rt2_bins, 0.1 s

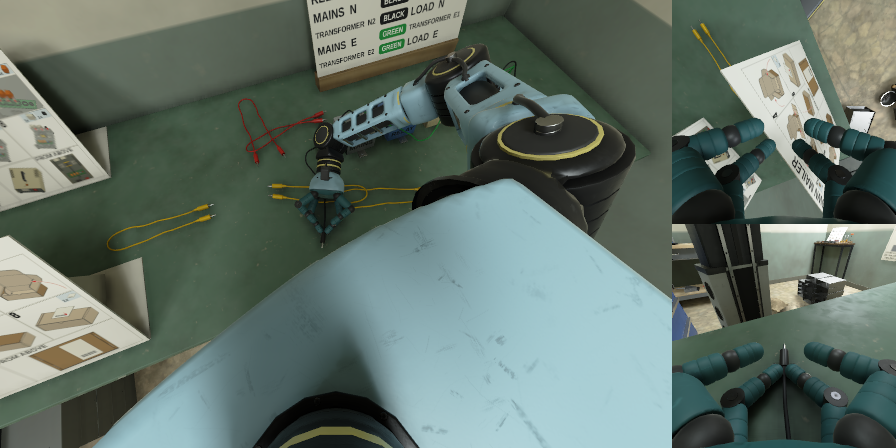R 284 -156 27, -68 68 -29, 71 71 0, 33, tips 19 -24 109, 19 24 109, -19 9 129, -19 -9 129. L 460 331 327, -1 0 -100, -67 74 0, 32, tips 19 24 109, 19 -24 109, -19 -17 131, -19 17 131. Base. Head -40 68. Camera 98 -37 591, 29 -25 -93, -64 -76 0

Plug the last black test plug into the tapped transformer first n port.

0 128 128 137 125 124 121 181 128 128 128 128 128 128 128 128 128 128 128 128 128 128 128 128 128 128 182 128 128 128 128 128 128 128 128 128 128 128 128 128 128 128 128 128
